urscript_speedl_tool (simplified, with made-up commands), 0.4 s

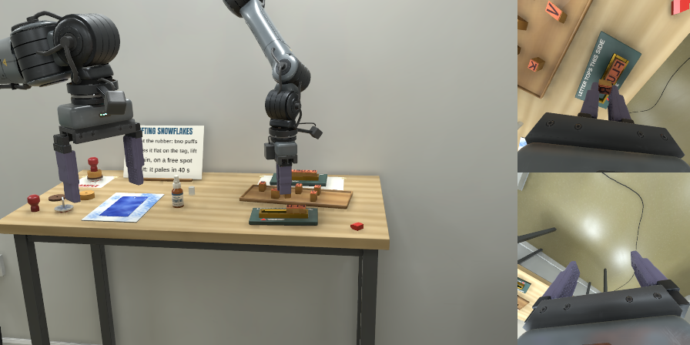R -235 240 772, 1 100 0, -71 1 -70, 94. L 52 424 1295, 0 100 0, 17 0 -99, 21. Base. Camera 507, -1 28 96, 100 3 0

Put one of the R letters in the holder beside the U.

right: speedl(in_tool([0.000, 0.000, 0.000, 0.00, 0.00, 0.00]), a=5)
right: rq_move(0)
left: speedl(in_tool([-0.035, 0.016, 0.029, -0.01, 0.00, 0.59]), a=5)
left: rq_move(255)
set_base([0.000, 0.000, 0.000])
